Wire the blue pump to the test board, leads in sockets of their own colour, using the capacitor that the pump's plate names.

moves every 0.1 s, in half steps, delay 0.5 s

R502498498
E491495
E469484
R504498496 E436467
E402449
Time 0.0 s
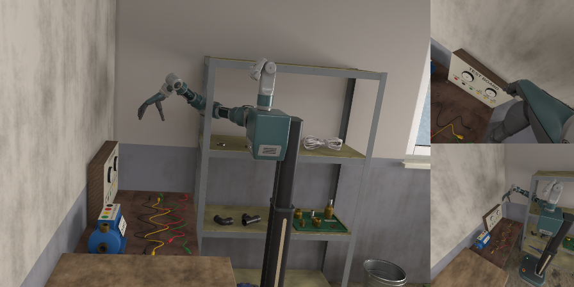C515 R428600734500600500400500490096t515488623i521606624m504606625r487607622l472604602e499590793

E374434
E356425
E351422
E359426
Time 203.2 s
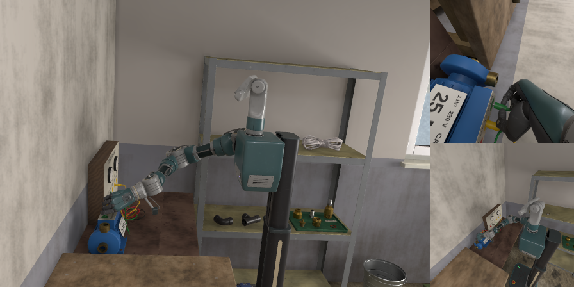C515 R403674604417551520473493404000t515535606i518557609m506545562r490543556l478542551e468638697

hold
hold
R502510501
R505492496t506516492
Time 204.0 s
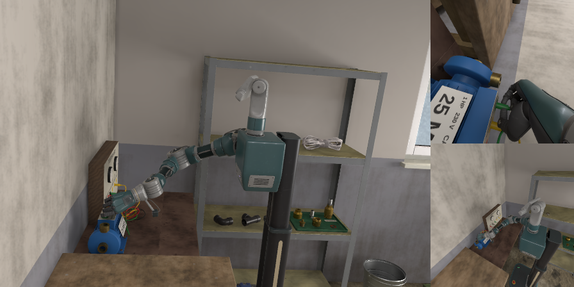C515 R404676604417552520473492404000t514537605i518558609m506545562r490543556l478542551e468640698

Rt501491501i499509500
Rt500495501i499503500r500500502l500499502
Rt500499500m500500501r500500502l500500502
Ri500499500r500500502
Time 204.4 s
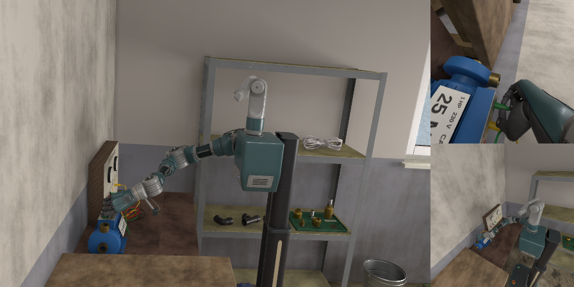C515 R404675604417552520472494404002t517535605i518559607m506544568r490542560l478541554e468639697

R504500499
R508498498r500499501
R518496497
R530494495r500499501
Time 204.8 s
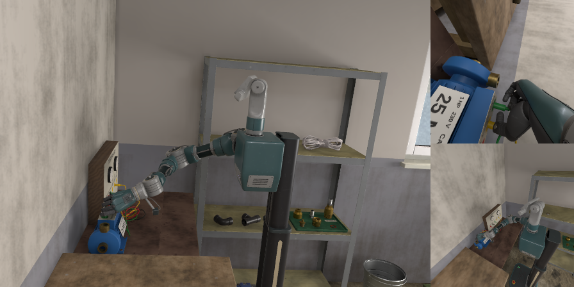C515 R404675604417552520472494404013t518527606i517567607m506543574r490541564l478539559e468639697

R550490493
R567484492e501500504
R586474493
R599462495
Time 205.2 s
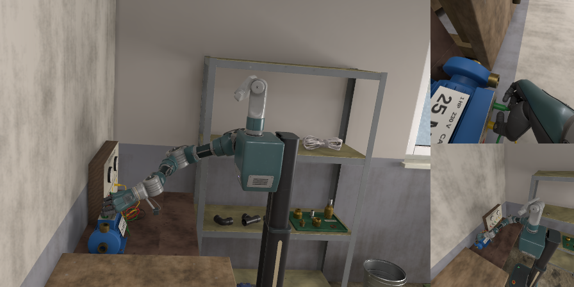C515 R405674604417552520472494404012t517528606i517567607m506543574r490541566l478539560e468639697

R610452498
R611442502e495494491
R600442507e492488488
R585454510e494492487
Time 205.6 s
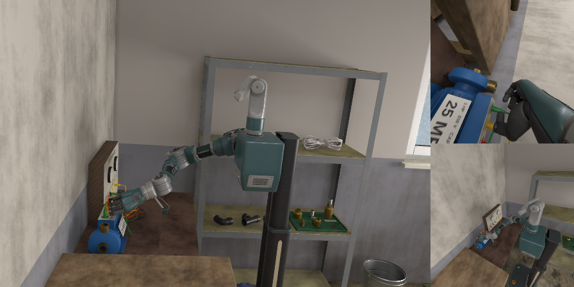C515 R418671603417552520473493404012t517528606i517567608m506543574r490540566l478539560e468639698

R559484509502502499500
R535512506
R513518502
hold
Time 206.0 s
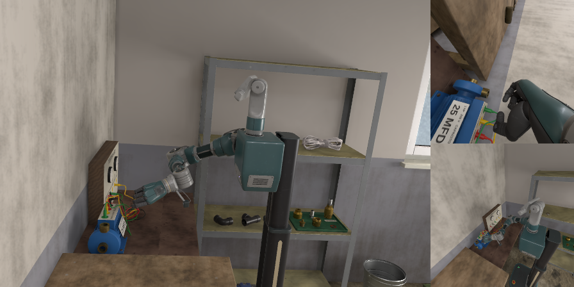C515 R439660604417552520473493404012t517528606i517567607m506543574r490540566l478539560e468639698

hold
hold
hold
R504498499
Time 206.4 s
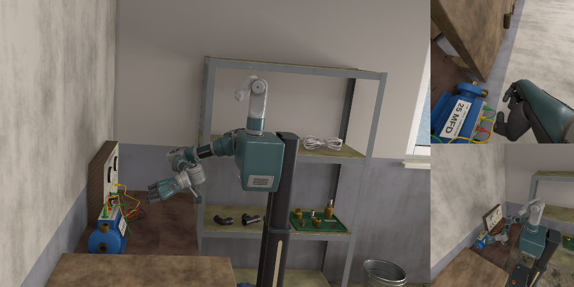C515 R448660606417552521472494404012t517528606i517567607m506543574r490540566l478539560e468641697

hold
hold
R501500498
hold
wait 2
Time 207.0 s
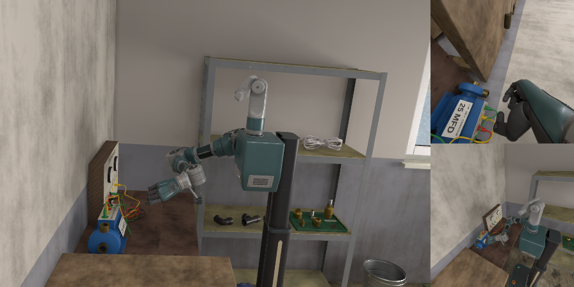C515 R448660606417552521472494404012t517528606i517567607m506543574r490540566l478539560e468641696

hold
hold
hold
hold
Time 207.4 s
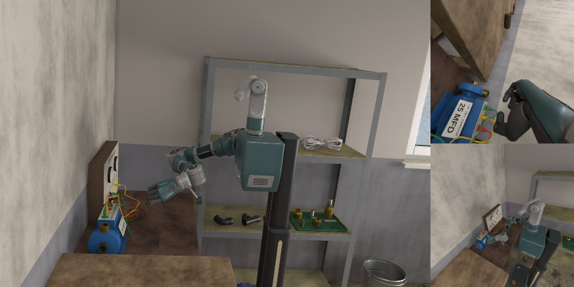C515 R448660606417552521472494404012t517528606i517567607m506543574r490540566l478539560e468641696

hold
hold
hold
hold
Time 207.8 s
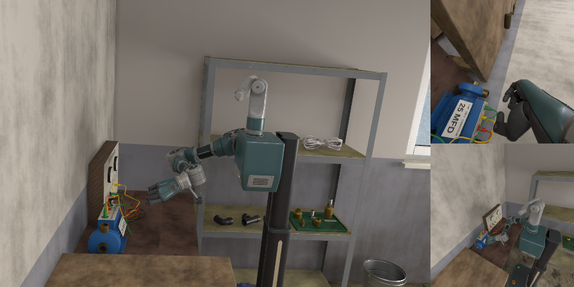C515 R448660606417552521472494404012t517528606i517567607m506543574r490540566l478539560e468641696

done
